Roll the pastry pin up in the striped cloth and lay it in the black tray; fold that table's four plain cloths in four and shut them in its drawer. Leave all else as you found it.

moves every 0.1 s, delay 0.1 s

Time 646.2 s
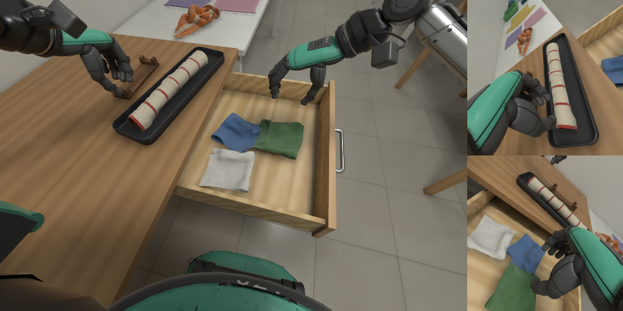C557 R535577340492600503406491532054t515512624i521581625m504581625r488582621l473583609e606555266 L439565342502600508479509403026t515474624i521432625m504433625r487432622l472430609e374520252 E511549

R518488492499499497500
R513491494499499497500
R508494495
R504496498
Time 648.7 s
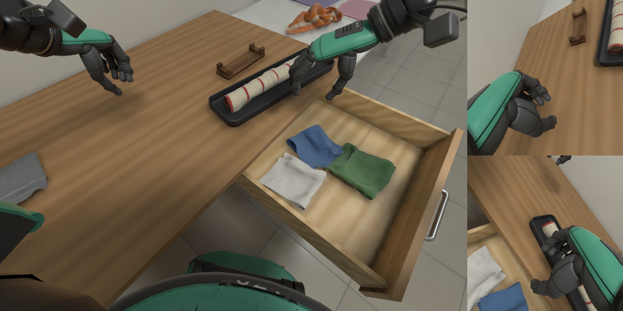C557 R542572336497600501405497531054t515512624i521581625m504581625r488582621l473583609e609551264 L439565342502600508479509403026t515474624i521432625m504433625r487432622l472430609e374520252 E511549

B499500583
B500499585
B500499587
B500500588
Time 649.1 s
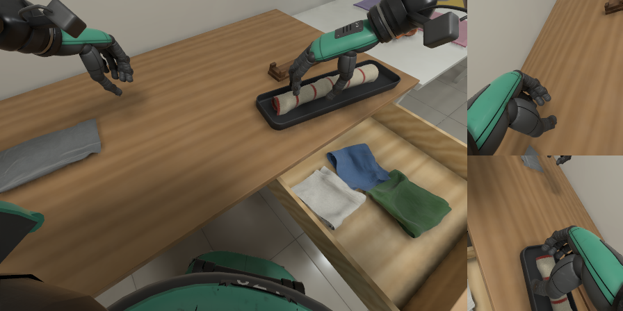C557 R542572336497600501405497531054t515512624i521581625m504581625r488582621l473583609e609551264 L439565342502600508479509403026t515474624i521432625m504433625r487432622l472430609e374520252 E511549

B500500588
B500500588
B499500589
B499500588
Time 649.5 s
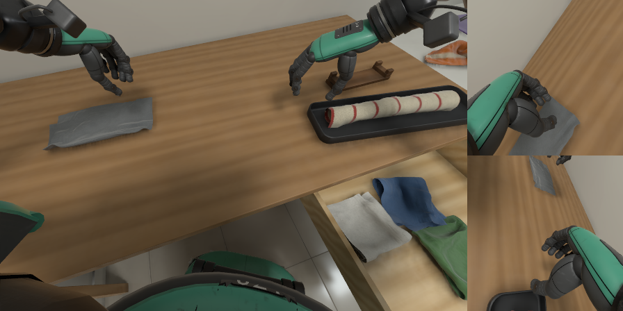C557 R542572336497600501405497531054t515512624i521581625m504581625r488582621l473583609e609551264 L439565342502600508479509403026t515474624i521432625m504433625r487432622l472430609e374520252 E511549

B499500587
B500500586
B500499585
B500499582
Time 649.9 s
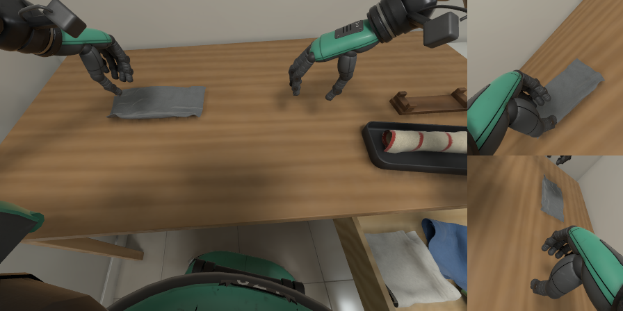C557 R542572336497600501405497531054t515512624i521581625m504581625r488582621l473583609e609551264 L439565342502600508479509403026t515474624i521432625m504433625r487432622l472430609e374520252 E511549

B500500579
B500500576
B499500574
B499500570
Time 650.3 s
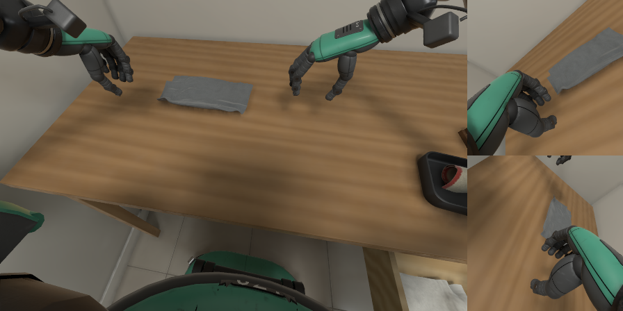C557 R542572336497600501405497531054t515512624i521581625m504581625r488582621l473583609e609551264 L439565342502600508479509403026t515474624i521432625m504433625r487432622l472430609e374520252 E511549

B500500566
B500499561
R501500500 B500500557
B500500552
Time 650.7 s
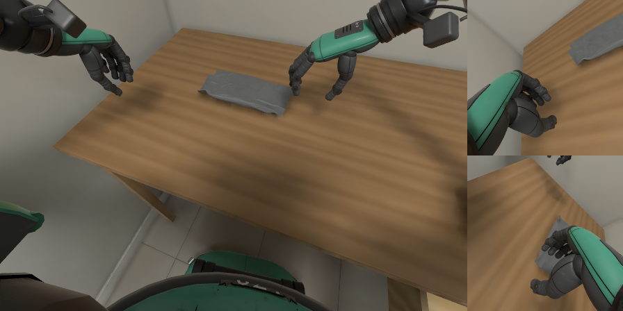C557 R542572336497600501405497531054t515512624i521581625m504581625r488582621l473583609e609551264 L439565342502600508479509403026t515474624i521432625m504433625r487432622l472430609e374520252 E511549

B500500547
B500500541
B500500536
B500500530
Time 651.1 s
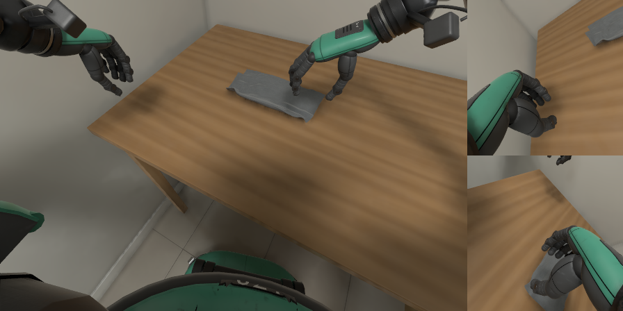C557 R543572336497600501405497531054t515512624i521581625m504581625r488582621l473583609e609551264 L439565342502600508479509403026t515474624i521432625m504433625r487432622l472430609e374520252 E511549

B500500525
B500500519
B500500513
B500500506
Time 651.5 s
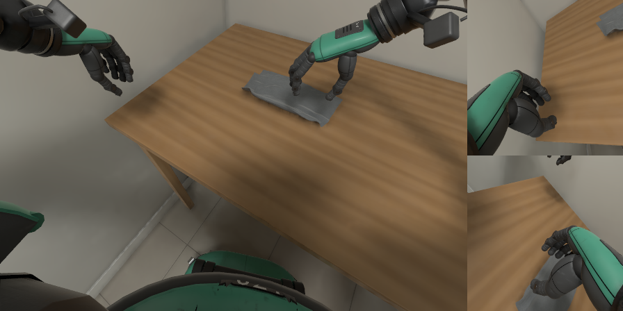C557 R543572336497600501405497531054t515512624i521581625m504581625r488582621l473583609e609551264 L439565342502600508479509403026t515474624i521432625m504433625r487432622l472430609e374520252 E511549

hold
hold
R500501504500501500500
R500503509500502500500
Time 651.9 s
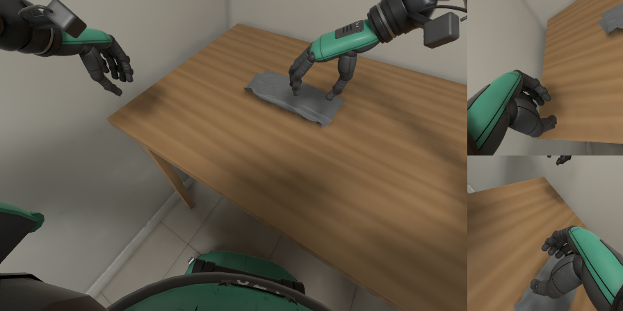C557 R543572337497600501405497531054t515512624i521581625m504581625r488582621l473583609e609551264 L439565342502600508479509403026t515474624i521432625m504433625r487432622l472430609e374520252 E511549

R500505514500504500500
R500506519500505499500
R500508524500507499500
R501510529500508499500
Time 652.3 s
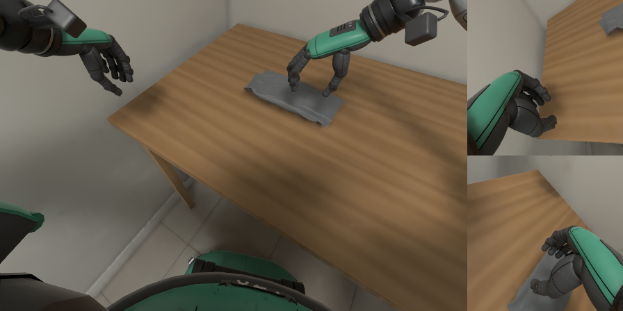C557 R543574345498600501408497538054t515512624i521581625m504581625r488582621l473583609e606551268 L439565342502600508479509403026t515474624i521432625m504433625r487432622l472430609e374520252 E511549

R501511531500509499500
R500511532500509500500
R500512531500509500500
R501513530500509499500
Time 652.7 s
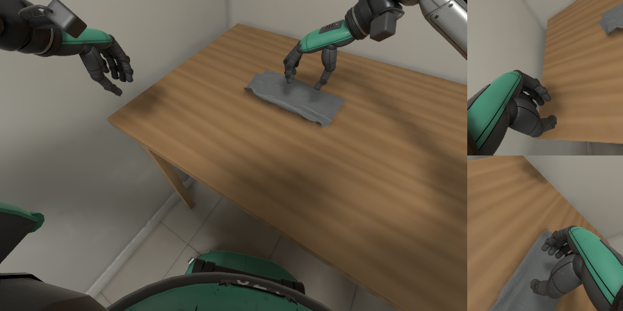C557 R543580358498600500413498550054t515512624i521581625m504581625r488582621l473583609e599552274 L439565342502600508479509403026t515474624i521432625m504433625r487432622l472430609e374520252 E511549

R501516527500508499500
R500519523501507499500
R500520518501505500500
R499518513501504500500
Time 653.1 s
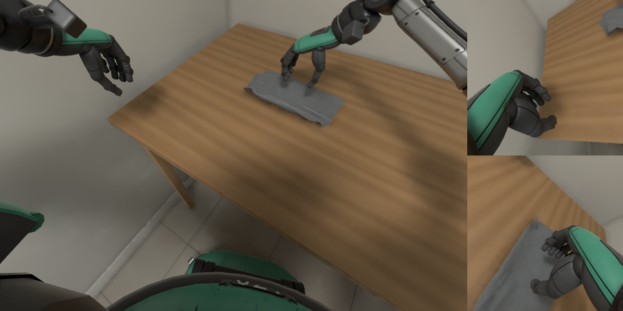C557 R543587368499600500419499558054t515512624i521581625m504581625r488582621l473583609e593553278 L439565342502600508479509403026t515474624i521432625m504433625r487432622l472430609e374520252 E511549

R500514509501503500500
R500510506500502500500
hold
R500501501
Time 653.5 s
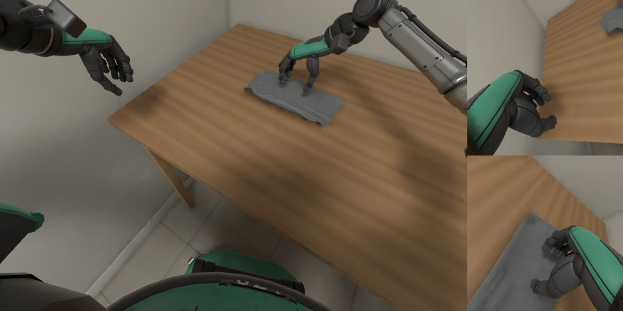C557 R544592371499600500421499561054t515512624i521581625m504581625r488582621l473583609e590554279 L439565342502600508479509403026t515474624i521432625m504433625r487432622l472430609e374520252 E511549

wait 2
R499501500t500498500i500502500m500502500r500502500l500503500
R499504499e502499499
R499507499
R499507498
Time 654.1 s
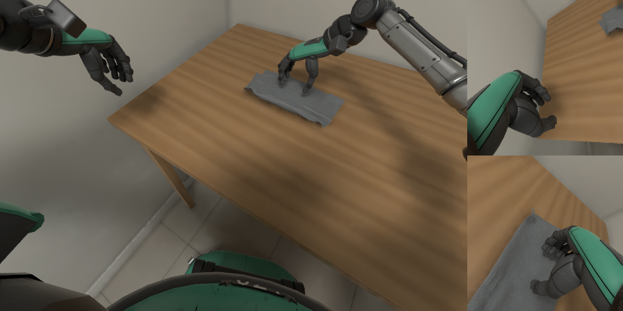C557 R543593371499600500420499561058t515511624i521583625m504583625r488583621l473586609e591554279 L439565342502600508479509403026t515474624i521432625m504433625r487432622l472430609e374520252 E511549

R498509498501501500500
R498509498
R499507499
R500505499
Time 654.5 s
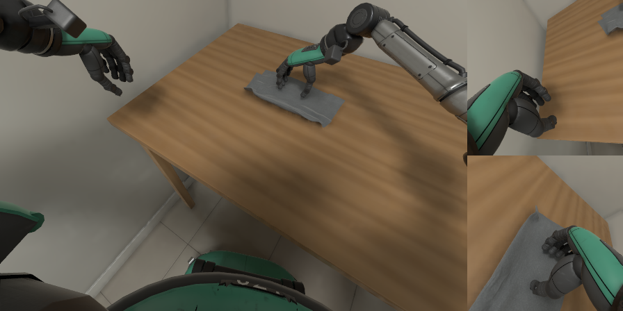C557 R542597370499600501421499561058t515510624i521583625m504583625r488584621l473587609e591556278 L439565342502600508479509403026t515474624i521432625m504433625r487432622l472430609e374520252 E511549

hold
hold
hold
R500500500
R500502500
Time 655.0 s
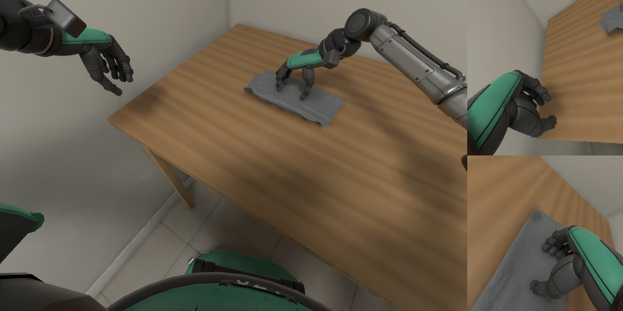C557 R542598370499600501421499561058t515510624i521583625m504583625r488584621l473586609e591556278 L439565342502600508479509403026t515474624i521432625m504433625r487432622l472430609e374520252 E511549

R499504500
R500504500
R500503500
R500503500
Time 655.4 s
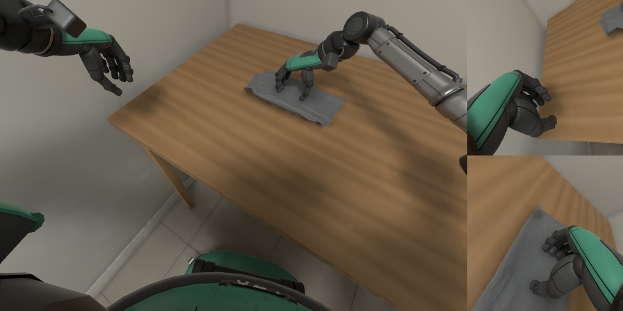C557 R542599370499600501421499561058t515510624i521583625m504583625r488584621l473586609e591557278 L439565342502600508479509403026t515474624i521432625m504433625r487432622l472430609e374520252 E511549

R500504500
R500504499
R500505499
hold
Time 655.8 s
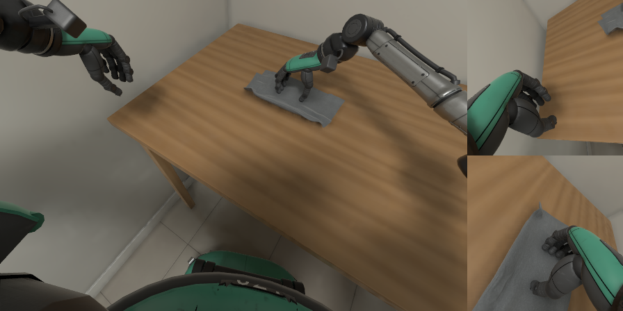C557 R542600370499600501421499561058t514510624i521583625m504583625r488584621l473586609e591557278 L439565342502600509479509403026t515474624i521432625m504433625r487432622l472430609e374520252 E511549

Rt501500501
hold
Rm500501500
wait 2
R501505500500500500500
hold
R501505500499500500500t501500500
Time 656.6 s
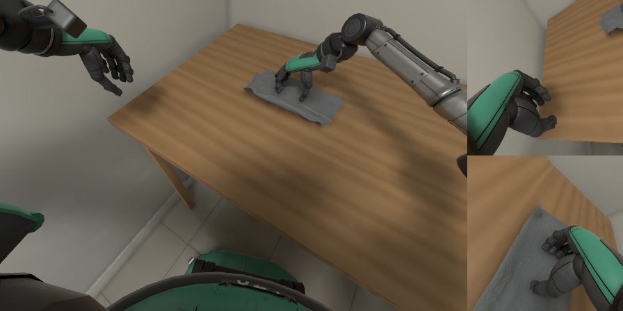C557 R542600370500600501421500561058t515510625i521583625m504584625r488584621l473586609e590557279 L439565342502600508479509403026t515474624i521432625m504433625r487432622l472430609e374520252 E511549

Rt501500500
hold
Rm500500501
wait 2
R501505499500500500500t500505500i500494500m500495500r500494500l500495500
Rt500511500i500489500m500489500r500489500l500489500
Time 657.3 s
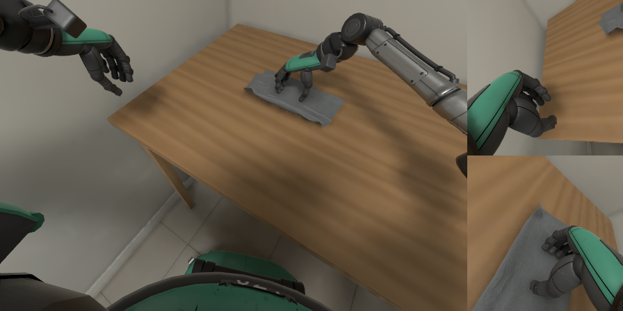C557 R542600370500600501421499561058t515510625i521583625m504583625r488583621l473586609e590557279 L439565342502600509479509403026t515474624i521432625m504433625r487432622l472430609e374520252 E511549

Rt500512500i500488500m500488500r500488500l500489500
R500505500t500511500i500488500m500488500r500488500l499489500
Rt500511500i500489500m500490500r500493500l500490500
Rt501511500i500494500m500495500r500495500l500496500
